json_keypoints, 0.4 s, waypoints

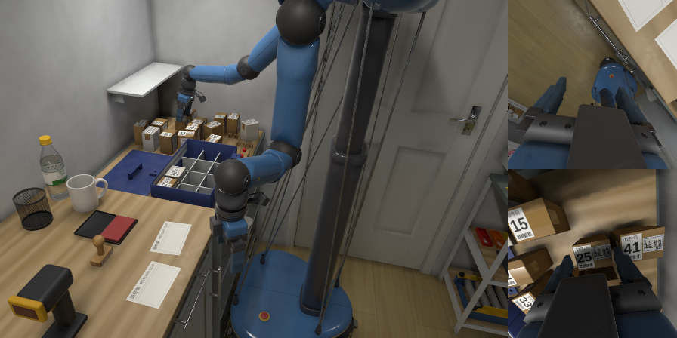R 641 -392 912, 21 -1 -98, -7 -100 0, 78. L 160 510 1000, 0 0 -100, 56 -83 0, 94. Base. Camera 11 1117 1639, 14 -83 -53, -98 -21 6
{"right": {"points": [616.3, -390.0, 1029.4, 644.5, -342.7, 912.1, 638.0, -440.3, 911.9]}, "left": {"points": [160.6, 510.0, 1120.1, 192.4, 462.8, 1000.1, 128.1, 556.9, 1000.1]}, "base": [0.0, 0.0, 0.000]}

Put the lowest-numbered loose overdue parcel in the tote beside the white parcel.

{"right": {"points": [618.2, -390.2, 1015.7, 646.4, -344.4, 898.4, 640.2, -439.1, 898.3]}, "left": {"points": [160.9, 510.0, 1119.7, 192.8, 462.8, 999.6, 128.5, 556.9, 999.7]}, "base": [0.3, 0.2, 0.000]}
